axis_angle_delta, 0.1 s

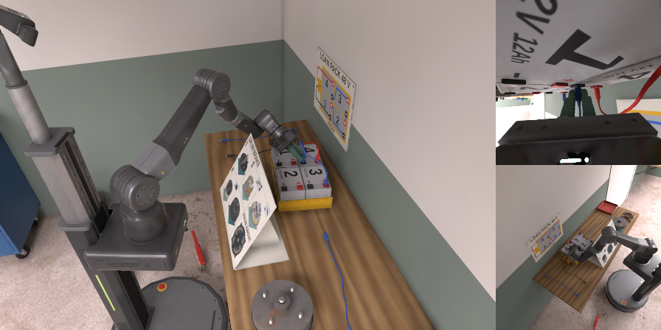R 613 372 122, 66 -55 -51, 64 77 0, 12. Base. Camera 525 -835 1013, -9 79 -61, 100 7 -6

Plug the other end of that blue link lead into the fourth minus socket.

position: 0.0 -0.1 0.0; rotation: 0.05 0.50 -0.86 0.2; gripper: 2.5
base: 0.0 0.0 0.0
